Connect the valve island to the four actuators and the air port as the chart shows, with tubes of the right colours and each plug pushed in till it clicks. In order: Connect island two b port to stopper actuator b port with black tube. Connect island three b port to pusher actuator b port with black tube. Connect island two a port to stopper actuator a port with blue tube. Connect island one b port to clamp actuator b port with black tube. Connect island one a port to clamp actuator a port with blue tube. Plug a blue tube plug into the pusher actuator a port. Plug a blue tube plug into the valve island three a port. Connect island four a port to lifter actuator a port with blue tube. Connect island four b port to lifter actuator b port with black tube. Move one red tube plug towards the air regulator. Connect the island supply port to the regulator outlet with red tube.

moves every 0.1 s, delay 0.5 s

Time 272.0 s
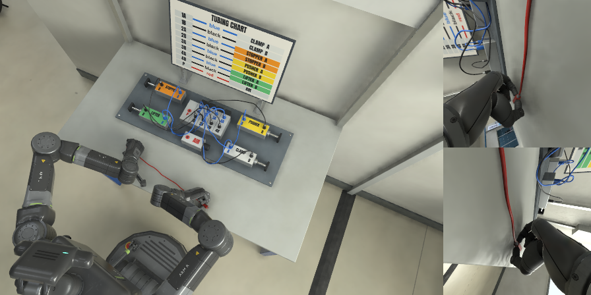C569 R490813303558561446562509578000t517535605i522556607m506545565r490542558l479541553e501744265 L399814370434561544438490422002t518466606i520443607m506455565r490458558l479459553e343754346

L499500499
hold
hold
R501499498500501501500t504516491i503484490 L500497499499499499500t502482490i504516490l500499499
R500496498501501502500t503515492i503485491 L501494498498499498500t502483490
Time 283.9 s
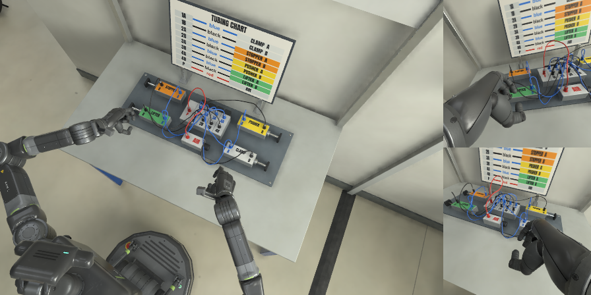C569 R497772315457588520542501591013t517528606i517567608m506544574r490540566l478539560e530746208 L411769375543590501474514405013t517473606i517433608m506456574r490460566l479461560e308746332

R519494448496500493500 L461492474500516509500
R519494449496500493500 L464492476500515509500
R520494449497499494500 L470494481500513507500e486499479
R520494449497499494500 L479495487500509505500
R519494450497500494500 L488497493499506503500
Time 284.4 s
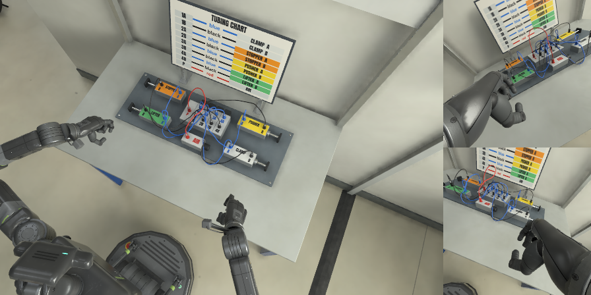C569 R508769287467593516542500591013t517528606i517567608m506544574r490540566l478539560e528743182 L389766361526596492445507417013t517473606i517433608m506456574r490460566l479461560e292741316

R518494455497500494500 L495499497
R515495463497500496500
R511497475498500497500
R507498486
R503499495499500499500
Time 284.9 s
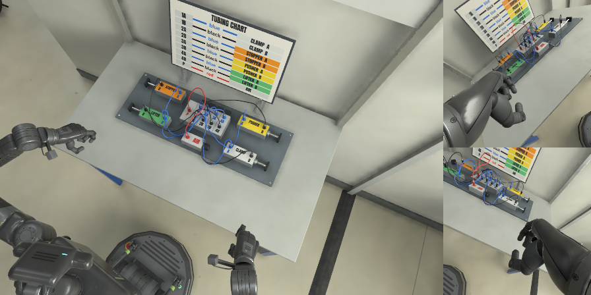C569 R518766260478597511542499591013t517528606i517567608m506544574r490540566l478539560e517741157 L375763351513598488429501429013t517473606i517433608m506456574r490460566l479461560e285740306

R501500499e501503501
R501500501
hold
hold
hold
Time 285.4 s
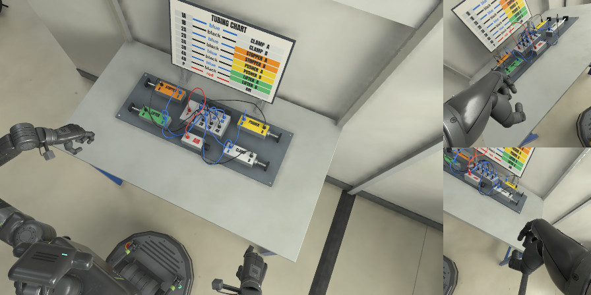C569 R523764248483598508542499591013t517528606i517567608m506544574r490540566l478539560e510740148 L375763351513598488429500430013t517473606i517433608m506456574r490460566l479461560e285740306

hold
L501500502
R501501502 L501501503
hold
R501500502 L500501501
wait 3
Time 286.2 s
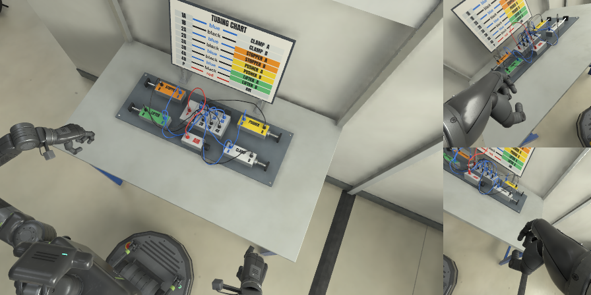C569 R523764248484598508542500591013t517528606i517567608m506544574r490540566l478539560e510741148 L375763352513598488429500430013t517473606i517433608m506456574r490460566l479461560e286740306

hold
hold
hold
hold
hold
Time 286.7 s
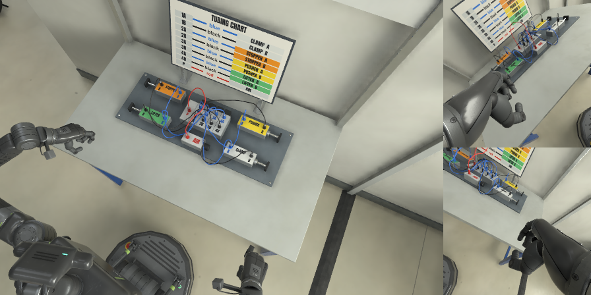C569 R523764248484598508542500591013t517528606i517567608m506544574r490540566l478539560e510741149 L375764352513598488429500430013t517473606i517433608m506456574r490460566l479461560e285740306

hold
hold
hold
hold
hold
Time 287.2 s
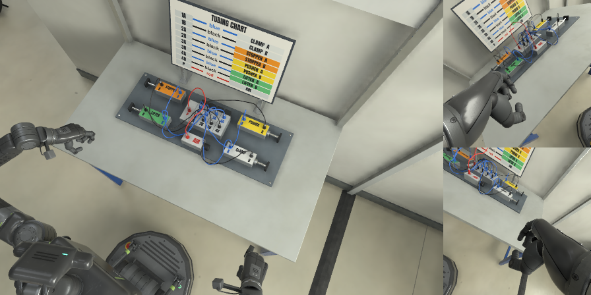C569 R523764248484598508542500591013t517528606i517567608m506544574r490540566l478539560e510741149 L375764352513598488429500430013t517473606i517433608m506456574r490460566l479461560e285740306

hold
hold
hold
hold
hold
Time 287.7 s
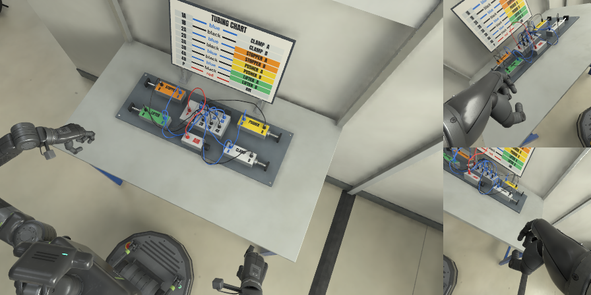C569 R523764248484598508542500591013t517528606i517567608m506544574r490540566l478539560e510741148 L375764352513598488429500430013t517473606i517433608m506456574r490460566l479461560e285740306

done
